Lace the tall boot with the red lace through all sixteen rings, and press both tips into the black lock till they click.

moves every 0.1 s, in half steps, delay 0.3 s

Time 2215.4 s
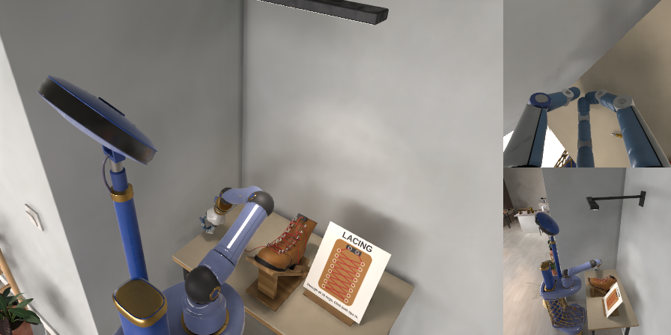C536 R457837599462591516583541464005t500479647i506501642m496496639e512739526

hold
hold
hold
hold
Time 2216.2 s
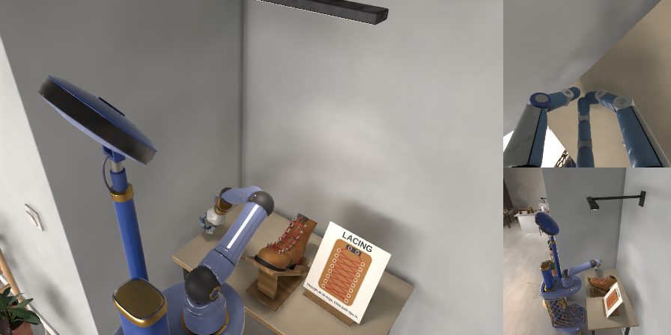C536 R457837599462591516583541464005t500479647i506501642m496496639e512739526

hold
hold
hold
hold
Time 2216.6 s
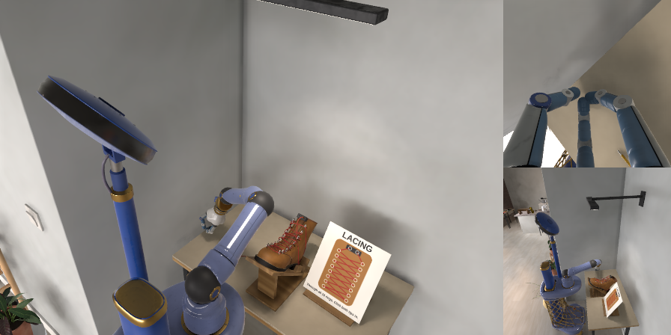C536 R457837599462591516583541464005t500479647i506501642m496496639e512739526

hold
hold
hold
hold
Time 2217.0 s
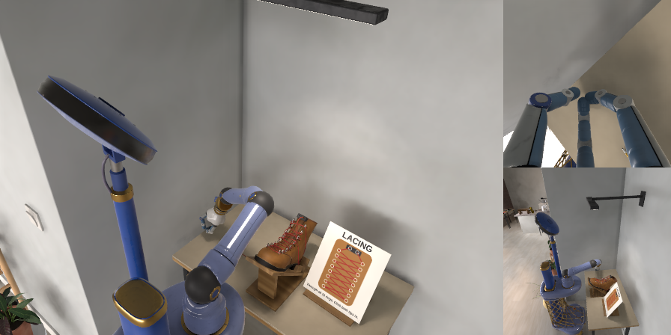C536 R457837599462591516583541464005t500479647i506501642m496496639e512739526

hold
hold
hold
hold
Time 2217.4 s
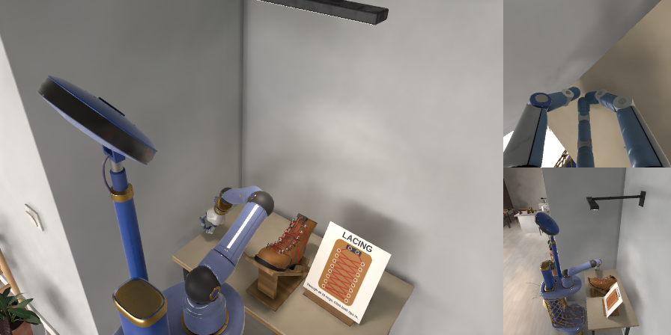C536 R457837599462591516583541464005t500479647i506501642m496496639e512739526

hold
hold
hold
hold
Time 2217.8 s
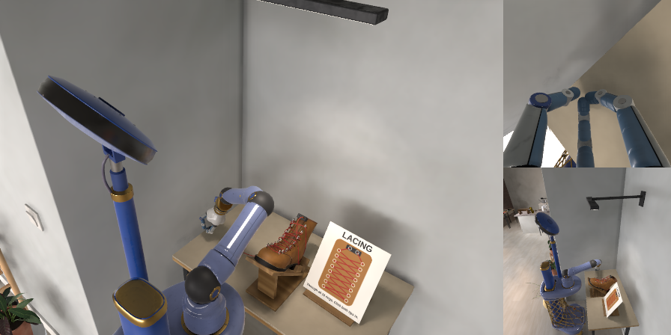C536 R457837599462591516583541464005t500479647i506501642m496496639e512739526

hold
hold
hold
hold
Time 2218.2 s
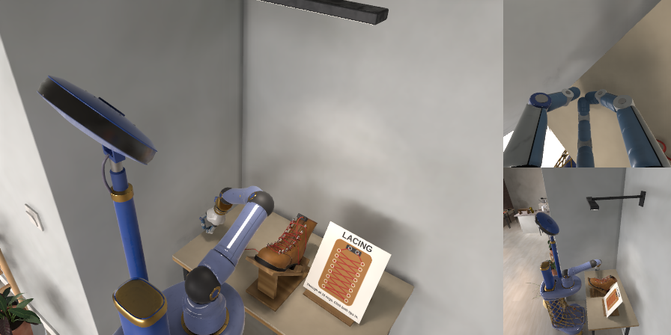C536 R457837599462591516583541464005t500479647i506501642m496496639e512739526

hold
hold
hold
hold
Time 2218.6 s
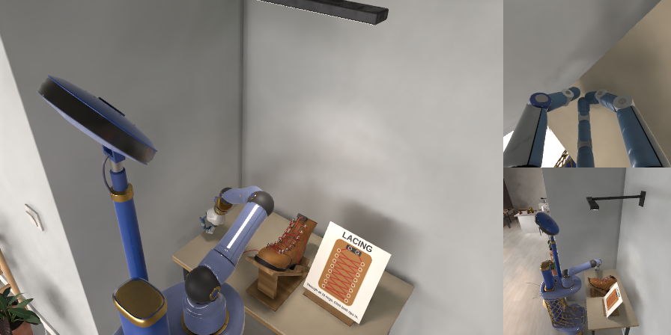C536 R457837599462591516583541464005t500479647i506501642m496496639e512739526

hold
hold
hold
hold
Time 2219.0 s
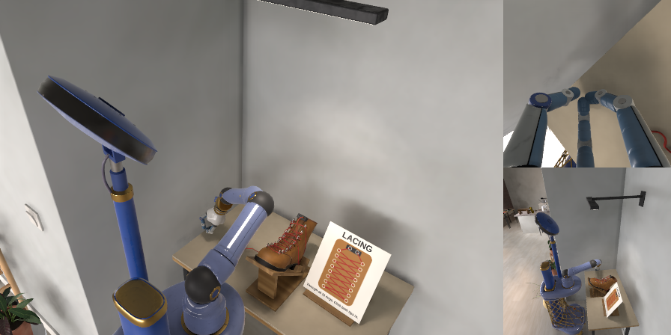C536 R457837599462591516583541464005t500479647i506501642m496496639e512739526

hold
hold
hold
hold
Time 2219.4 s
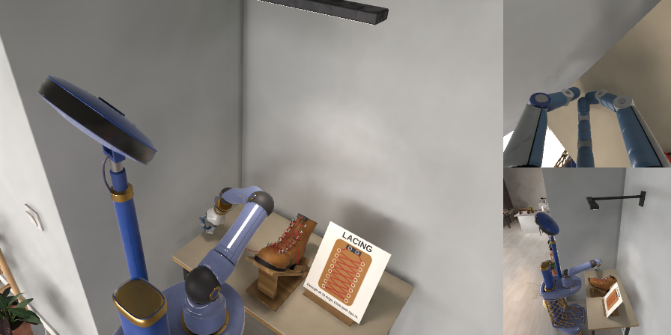C536 R457837599462591516583541464005t500479647i506501642m496496639e512739526

hold
hold
hold
hold
